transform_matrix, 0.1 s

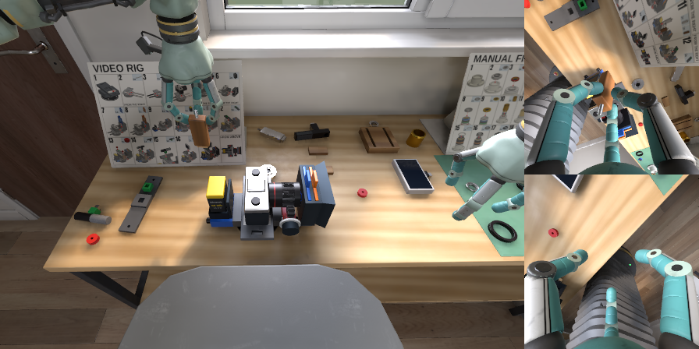R 355 -398 191, -1 0 -100, -98 -17 1, 78, tips 0 -47 147, 41 23 147, -41 24 146. L 525 123 270, 4 3 -100, 100 3 4, 23, tips 0 8 147, 21 -11 147, -24 -13 148. Base. Head -1 49. Camera 103 -3 567, 65 -1 -76, -2 -100 0
right matrix: 0.174 -0.985 -0.010 0.355 -0.985 -0.174 0.000 -0.398 -0.002 0.010 -1.000 0.191; gripper: 0.078; thumb: 0.000 -0.047 0.147; index: 0.041 0.023 0.147; middle: -0.041 0.024 0.146
left matrix: -0.027 0.999 0.037 0.525 0.999 0.026 0.035 0.123 0.034 0.038 -0.999 0.270; gripper: 0.023; thumb: 0.000 0.008 0.147; index: 0.021 -0.011 0.147; middle: -0.024 -0.013 0.148
base: 0.000 0.000 0.000
head: -0.018 0.860

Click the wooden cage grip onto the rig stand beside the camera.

right matrix: 0.174 -0.985 -0.010 0.355 -0.985 -0.174 0.000 -0.398 -0.001 0.010 -1.000 0.191; middle: -0.041 0.024 0.147
left matrix: 0.429 0.902 0.046 0.464 0.901 -0.431 0.042 0.104 0.058 0.023 -0.998 0.270; gripper: 0.008; index: 0.007 -0.010 0.142; middle: -0.009 -0.010 0.143
